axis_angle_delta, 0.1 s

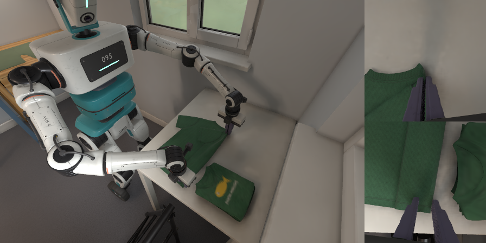R 561 -104 783, 3 17 -98, 99 -16 0, 27. L 625 277 785, 3 15 -99, 99 -17 0, 4. Base. Camera 737 -383 1507, -38 59 -72, 85 53 -1

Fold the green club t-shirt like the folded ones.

right position: 0.6 0.0 0.2; rotation: 0.02 -0.84 -0.53 0.1; gripper: 4.1
left position: 0.6 -0.1 0.2; rotation: 0.64 -0.14 -0.75 0.1; gripper: 3.8
base: 0.0 0.0 0.0
